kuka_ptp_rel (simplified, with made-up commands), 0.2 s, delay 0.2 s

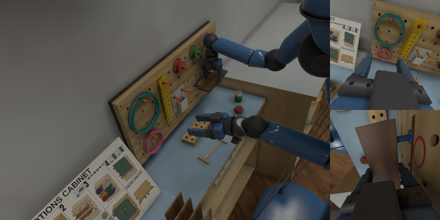R joints -1 30 76 0 -106 -89, 606 -211 225, 0 -1 -100, 100 -2 0, 73. L joints 5 -35 138 -6 -26 6, 434 257 354, 96 13 -24, 13 -99 0, 69. Torso joints 791. Base. Camera 37 819 1016, 53 -56 -64, -80 -57 -17

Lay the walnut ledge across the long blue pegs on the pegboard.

R: PTP_REL {A1 -0.02, A2 -0.07, A3 0.17, A4 -0.01, A5 -0.08, A6 0.01}
R: GRIP(84.1)
L: PTP_REL {A1 0.07, A2 -0.08, A3 0.05, A4 0.14, A5 0.06, A6 -0.13}
